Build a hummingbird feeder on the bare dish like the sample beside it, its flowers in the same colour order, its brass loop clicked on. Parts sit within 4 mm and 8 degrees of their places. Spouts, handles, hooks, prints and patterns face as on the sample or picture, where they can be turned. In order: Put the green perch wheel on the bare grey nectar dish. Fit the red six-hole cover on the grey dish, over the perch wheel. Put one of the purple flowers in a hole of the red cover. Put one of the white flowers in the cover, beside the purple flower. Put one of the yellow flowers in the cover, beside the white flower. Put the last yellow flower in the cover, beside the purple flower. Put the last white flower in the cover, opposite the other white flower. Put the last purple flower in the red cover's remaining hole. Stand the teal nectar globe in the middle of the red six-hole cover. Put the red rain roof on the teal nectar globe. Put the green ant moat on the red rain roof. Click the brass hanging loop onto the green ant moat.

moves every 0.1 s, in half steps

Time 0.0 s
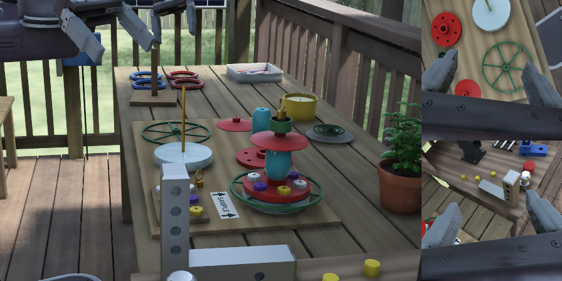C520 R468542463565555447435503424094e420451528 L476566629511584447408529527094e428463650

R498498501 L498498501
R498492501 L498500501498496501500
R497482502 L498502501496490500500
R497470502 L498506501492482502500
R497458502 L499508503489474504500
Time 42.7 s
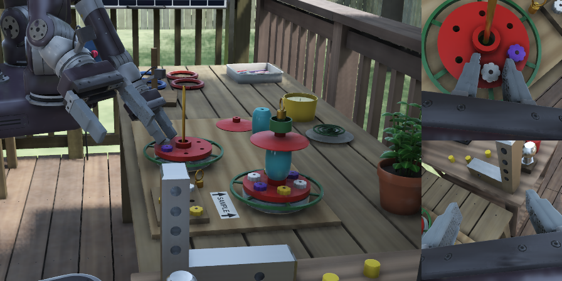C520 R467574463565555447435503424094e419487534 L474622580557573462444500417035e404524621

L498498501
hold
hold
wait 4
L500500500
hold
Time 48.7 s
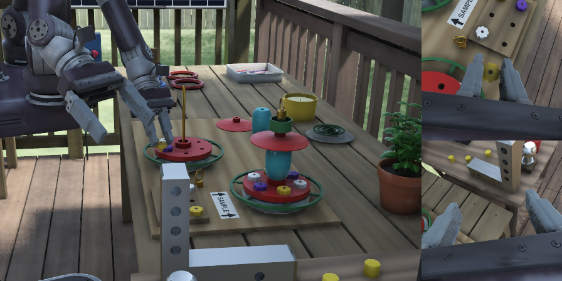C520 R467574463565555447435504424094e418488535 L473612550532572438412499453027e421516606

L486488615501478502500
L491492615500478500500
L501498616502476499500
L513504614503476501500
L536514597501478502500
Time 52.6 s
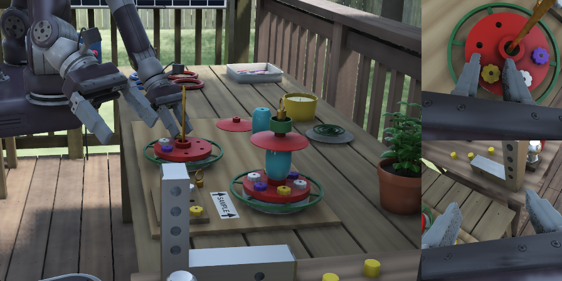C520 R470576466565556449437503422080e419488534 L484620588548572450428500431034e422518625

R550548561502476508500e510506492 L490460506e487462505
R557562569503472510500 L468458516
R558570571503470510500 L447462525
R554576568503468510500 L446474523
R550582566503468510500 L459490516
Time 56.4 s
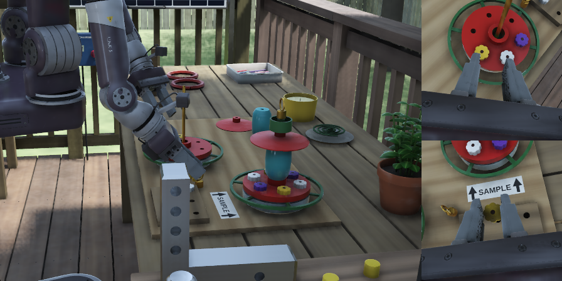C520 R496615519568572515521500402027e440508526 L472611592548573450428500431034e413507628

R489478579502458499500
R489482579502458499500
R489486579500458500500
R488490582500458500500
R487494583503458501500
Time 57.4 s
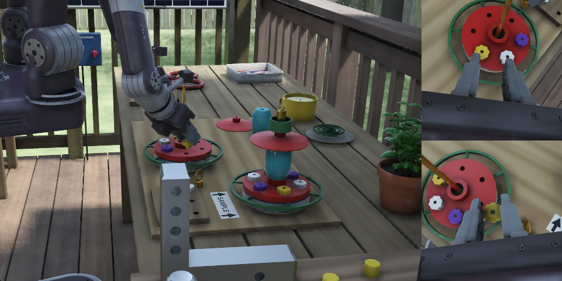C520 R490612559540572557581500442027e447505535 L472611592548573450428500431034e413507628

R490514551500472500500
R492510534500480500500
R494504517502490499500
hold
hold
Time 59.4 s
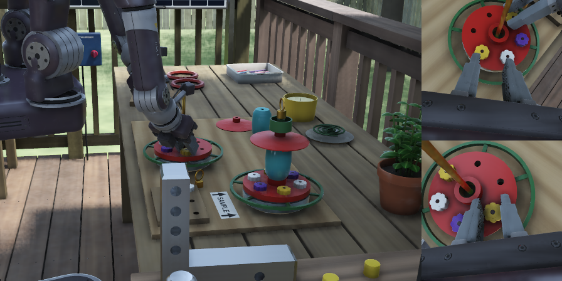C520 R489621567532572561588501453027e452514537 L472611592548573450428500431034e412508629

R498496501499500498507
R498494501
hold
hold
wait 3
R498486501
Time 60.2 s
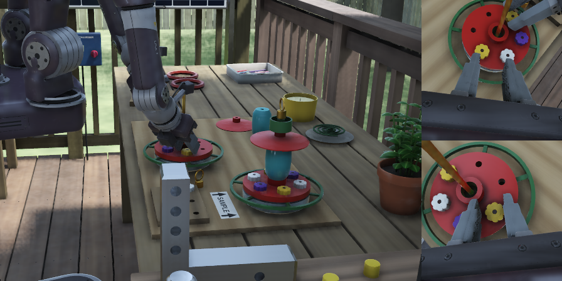C520 R489621567533572561588500453034e452513538 L472611592548573450428500431034e412507629

R498472501
R498464497500502500500
R498464485500506500505e471476502 Le502500499
R502472453500514500500e472480486
R506482421500524500500e477490467
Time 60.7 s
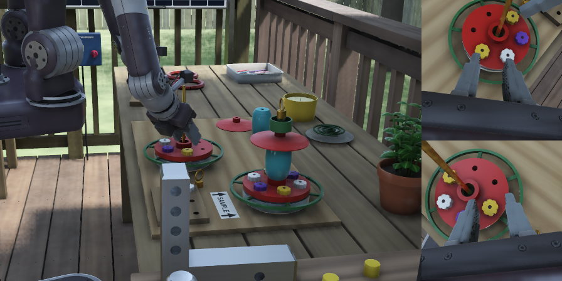C520 R490613560537572559585500447039e446507537 L472611593548573450428500431034e413507629

R508500399501532502500e487502452
R510516394500534500500e491518448
R506532400500534500500
R506540412500530500500
R505536435498524501500
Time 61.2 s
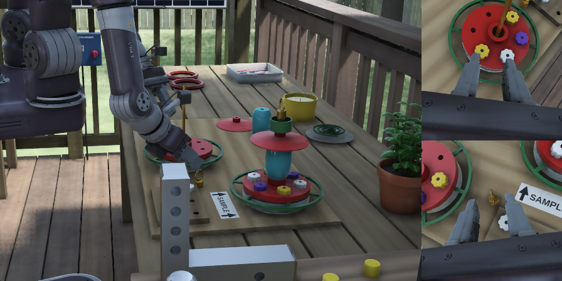C520 R492619535551572547567501425039e444512524 L472611592548573450428500431034e412507629

R503528460498516501500
R499514482497510499500
R499504494
hold
R498500501500500500500
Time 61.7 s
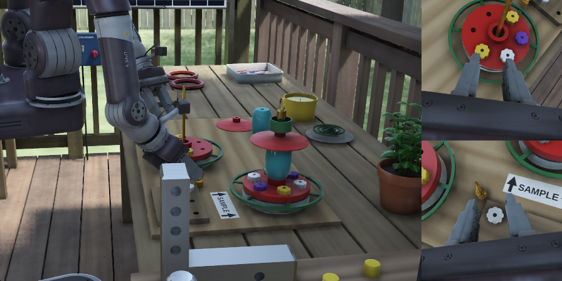C520 R492622531554572543562500422039e445515521 L472611592548573450428500431034e412507629

R498500501
hold
R498500501
R498512501
R498524501
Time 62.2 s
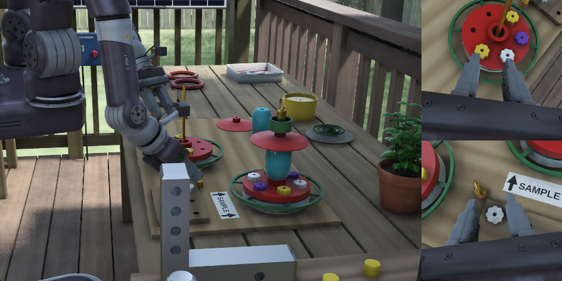C520 R492624531554572544562501422039e445516521 L472611592548573450428500431034e412507629

R500530500
R498528501
R498516501
hold
hold
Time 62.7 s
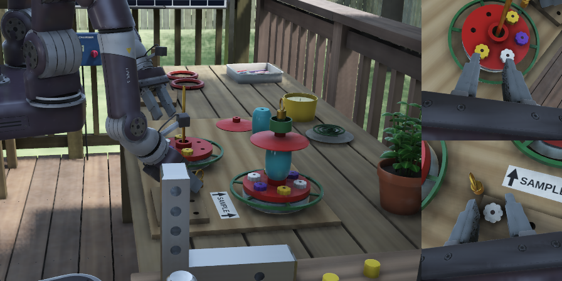C520 R492629531554572544562501422039e447521519 L472611592548573450428500431034e412507629

R498498501500500500476
hold
hold
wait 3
R498486501
R498474501
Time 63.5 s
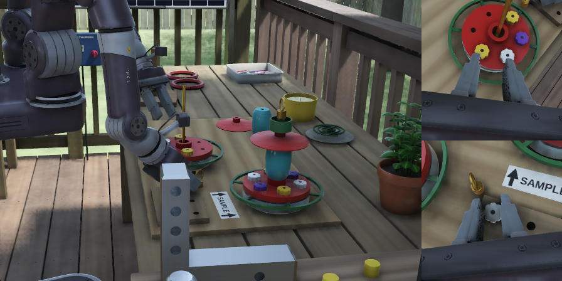C520 R492628531554572544562501422027e447521519 L472611592548573450428500431034e412507629

R499464503500498500500
R501460511500496500500
R503450535500486500500
R509444561500478500500
R512452587502472499500
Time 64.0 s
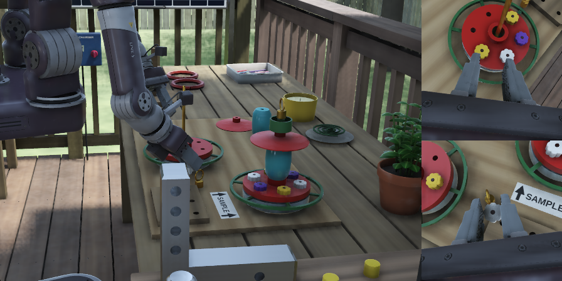C520 R493617537550572547568500427027e445511526 L472611592548573450428500431034e412507629

R513464602502468499500
R514478607502468499500
R515486609502468499500
R514498604502470499500
R513506593502472499500
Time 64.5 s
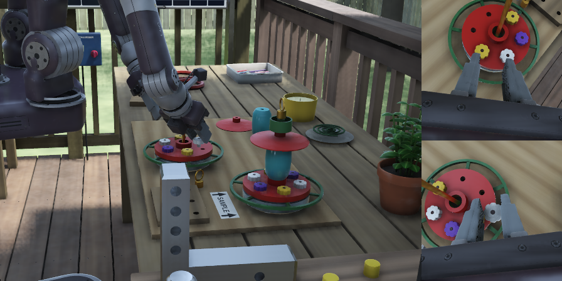C520 R497612564535572559586500448027e449508539 L472611592548573450428500431034e412507628

R508510571502480499500
R505510545502486499500
R501506522
hold
hold
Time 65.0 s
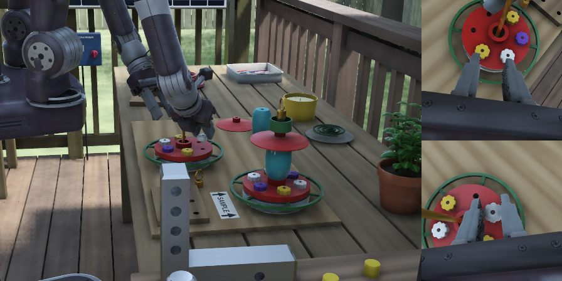C520 R499614575529572564591501458027e454510544 L472611592548573450428500431034e412507629

R497498502
R497500502
R499508503500498500500
R499516503500496500500
R498520501499496498500
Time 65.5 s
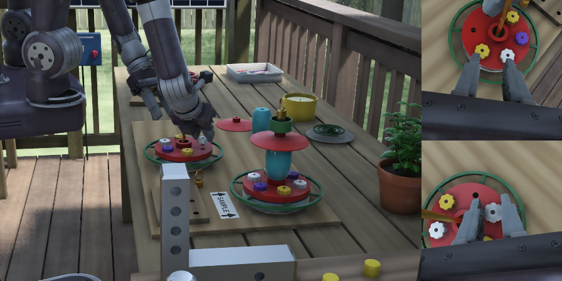C520 R499617575527572564592501460027e455512543 L472611592548573450428500431034e412507629

R498520501
R498518501
R498516501
R497518502
R495520503
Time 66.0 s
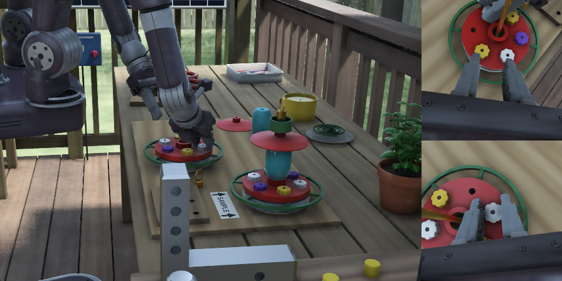C520 R499621575528571564592500460027e458516543 L472611592548573450428500431034e412507629

R495516503
R495514503
R497504502497500504500
R498498501
R498496501
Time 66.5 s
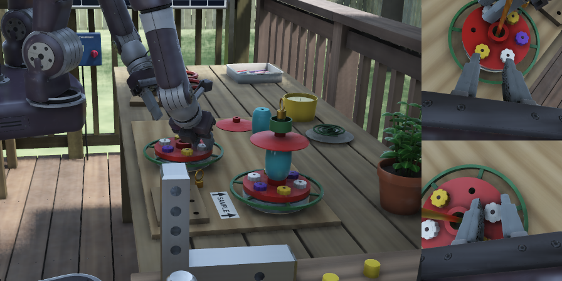C520 R499621575527572564592500460027e458516543 L472611592548573450428500431034e412507629

R497496499500502500500
R496496500500504500500
R496496500500504500510
R497496502500502500507
R498496501
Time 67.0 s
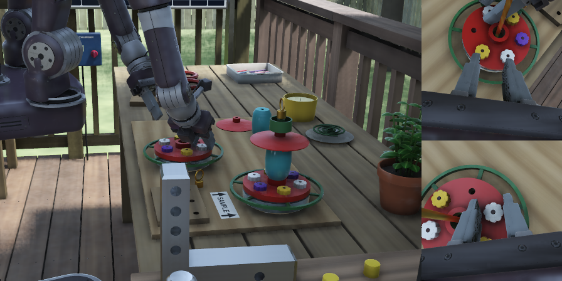C520 R498621575529572563591500458034e457515543 L472611592548573450428500431034e412507629

R498496501
hold
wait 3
R498486501
R498472501
R499460498
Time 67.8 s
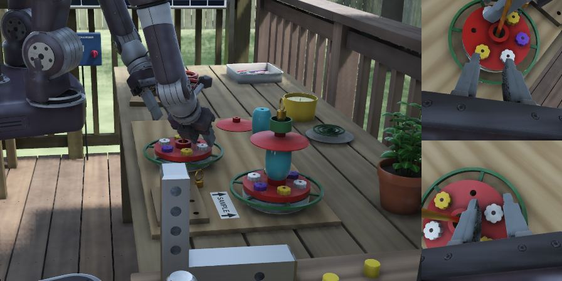C520 R499618575529572563591500458034e455513543 L472611592548573450428500431034e412507629

R500454496500502500500 L496498497
R508436482500508500500 L499494482500502500500
R514418467500514500500e445450501 L500490463500504500500e502498492
R519404455500516500500e440446499 L499488436500508500500e502498471
R520400450500518500500e451442498 L497488412500512500500e500500479
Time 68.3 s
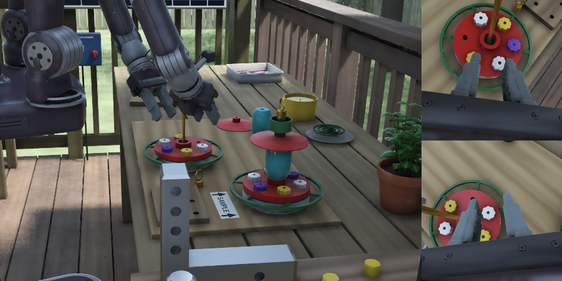C520 R501600569534572560587500451034e444501543 L473609585546573449426499433034e413507625

R520400445500518500500 L497490396500514500500
R522402444500518500500 L496494390500514500505
R525404442500518500500 L495498388499514498500
R525404442500518500500 L495500388497516499500
R526406440500518500500 L495506388498516501500
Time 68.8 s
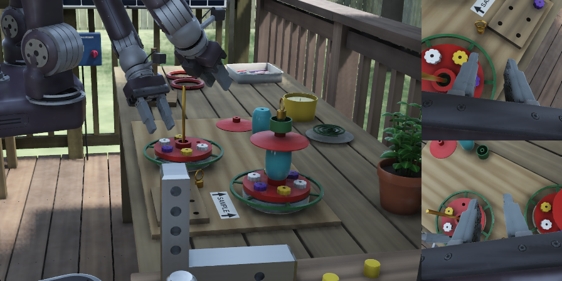C520 R507575554544572554578500437034e433490544 L473609557539573444418500443039e414511612

R527408437500518500500 L496510390500514500500
R528416434500518500500 L499512391499514498500
R525426438500516500500 L501514390497514499500
R520444450500512500500 L504520392497516499500
R514464467500508500500 L507522393499516498500
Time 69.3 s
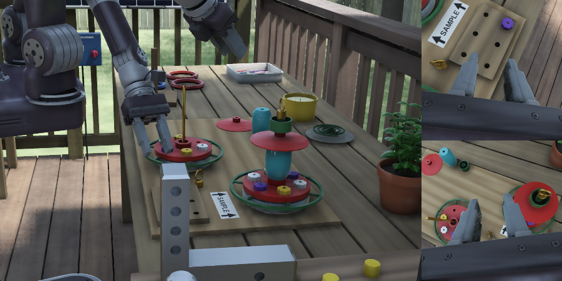C520 R514555538551572547568501426034e430486542 L473613528531573439411499454039e420520595

R507482484 L513526396499514498500
R502492495499502498500 L519528398498514501500
R498498501 L524532404498514501500
L529532417497512499500
L526526440497510499500
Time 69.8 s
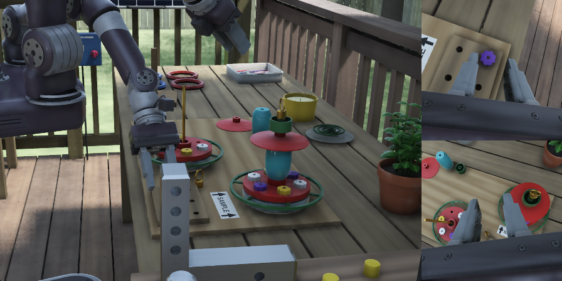C520 R515553536552572546566500425034e430486542 L479621502523573436406499465039e426539581

L520518462499506498500
L511508483
hold
hold
hold
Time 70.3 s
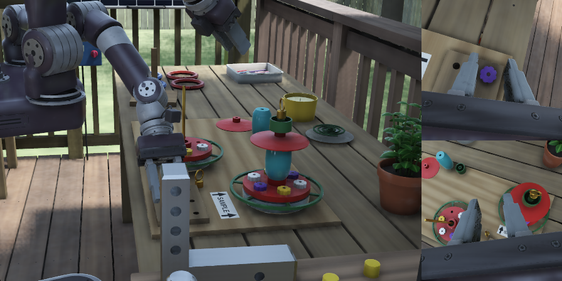C520 R515553536552572546566500425034e430486542 L482624497522573435405500468039e427548579

hold
L498512501
L498526501
L498532501
L499528503
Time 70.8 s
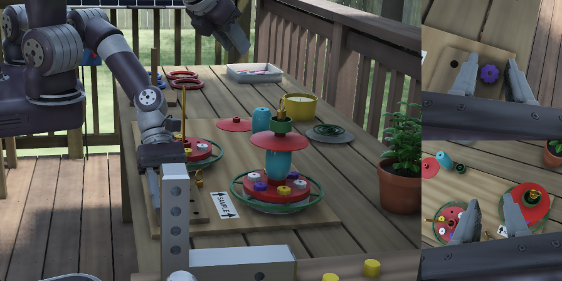C520 R515553536552572546566500425034e430486542 L482629497522573435405499468039e428552579

L497516504
hold
hold
L497498502500500500476
hold
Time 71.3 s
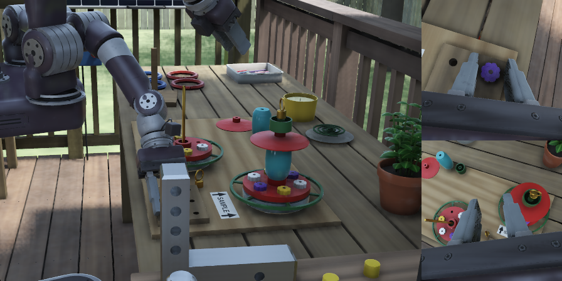C520 R515553536552572546566500425034e430486542 L482631497522573435405500468029e428554579

hold
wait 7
L497486504
L497474504
L496466509
L493464520
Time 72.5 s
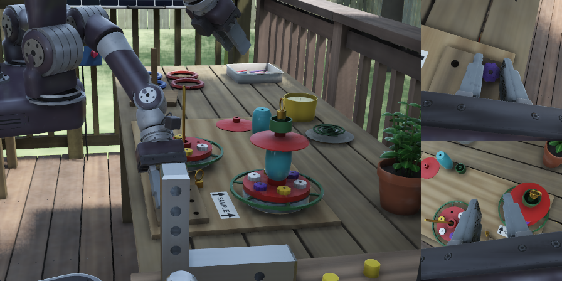C520 R515553536552572546566500425034e430486542 L482627497522573435405500468027e428550579

L486466549500498500500
L480468580500494500500
L475472603500492500500
L472474614501490502500
L473478616501490502500
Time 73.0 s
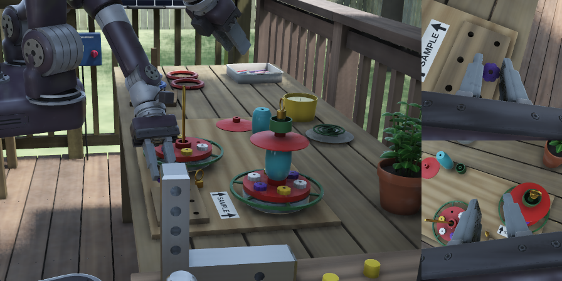C520 R515553536552572546566500425034e430486542 L477619517526572436407499462027e426528589

L475478615503492501500
Re502502499 L479480615503492501500e491442558
L483482613500494500500
L488484614500496500500
L491486615501496502500
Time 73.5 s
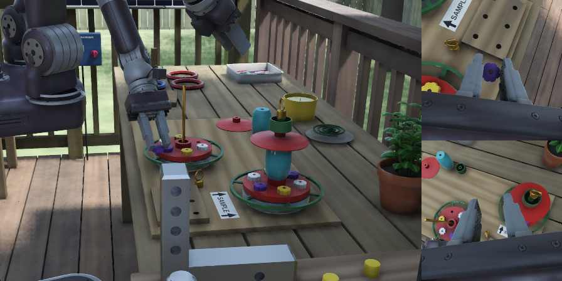C520 R515553536552572546566500425034e430486542 L472613547530572437410500456027e423514604

L496488617501496502500
L501490616
L509492614500498500500
L521494612
L544500599502496499500
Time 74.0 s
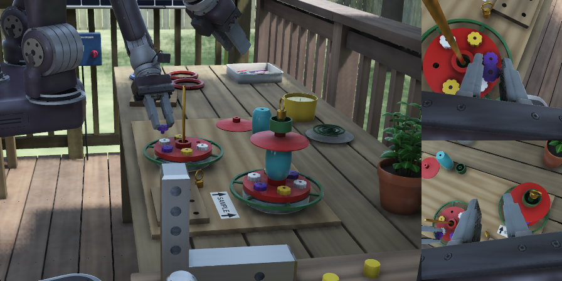C520 R515553536552572546566500425034e430486542 L473611576531572438411499454028e424508622

L567504579503494501500
R498498501 L584514540501494502500
L587520504500494500500
L566520484
L542514481
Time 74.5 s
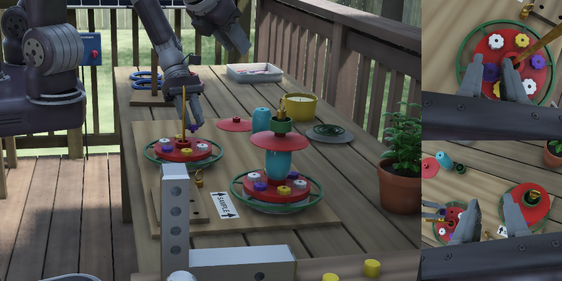C520 R516553536552572546566500425034e430486542 L492615585533573440413498451027e434515627

L518506488
hold
hold
hold
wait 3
L499498498
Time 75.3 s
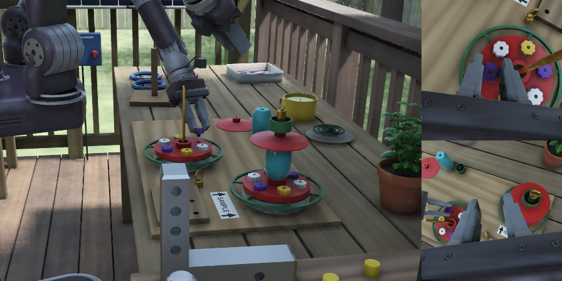C520 R515553536552572546566500425034e430486542 L495616583534572440413499450028e436517626

hold
hold
hold
L497508502500496500500
L497518502500494500500
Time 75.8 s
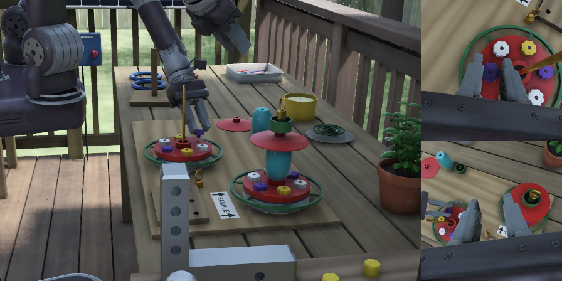C520 R515553536552572546566500425034e430486542 L495617583534572440414499449027e436518625

L498520501
L498518501
L497520502
L497520502501498497500
L494522501
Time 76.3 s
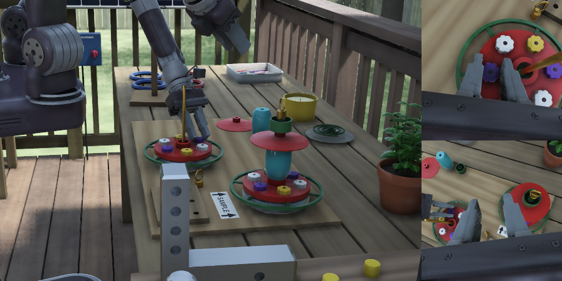C520 R515553536552572546566500425034e430486542 L495622583536572441415500448028e437522625

L494522501
L494520501501500502500
L494518501
L496508500
L498498501
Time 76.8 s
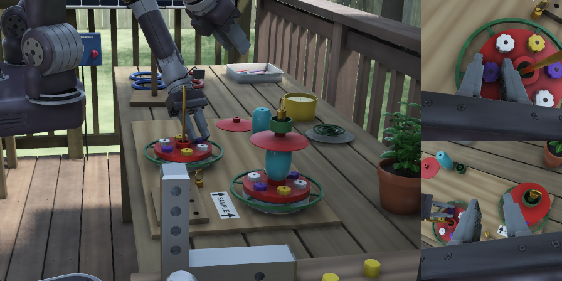C520 R515553536552572546566500425034e430486542 L495623583536572441415500447028e437522625

L498496501
L499496503501502502500
L499496503500504500500
L499496503500504500510
L498494501499502498507
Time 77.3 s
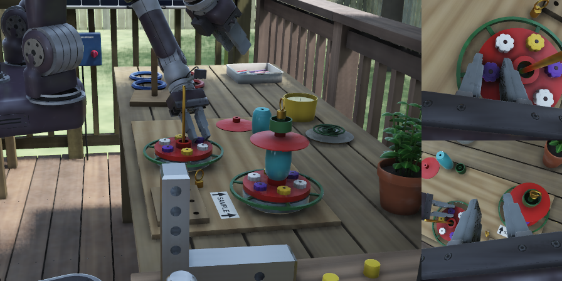C520 R515553536552572546566500425034e430486542 L495623583534573440414499449037e438522625

hold
L498496501
hold
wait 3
L498486501
L498472501
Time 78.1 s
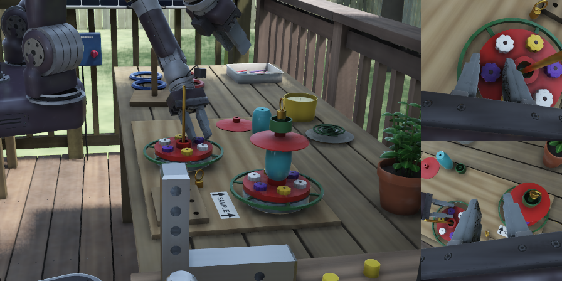C520 R515553536552572546566500425034e430486542 L495621583535572440414499449035e437521625

L503462505500498500500
L510458513500494500538
L533454534500486500500
L557454557500478500500
L576460575500474500500
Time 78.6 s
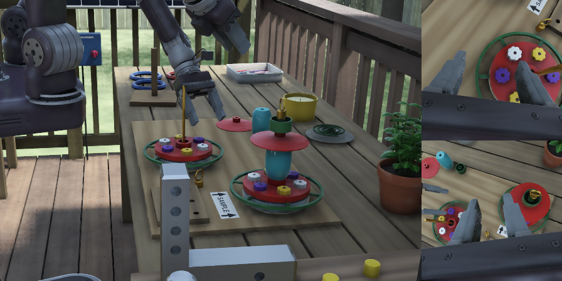C520 R515553536552572546566500425034e430486542 L502611590540572444419499441073e435515629

L581468581500472500500
L585478583500470500500
L585486583502470499500
L583494584502470499500
L584502586502470499500
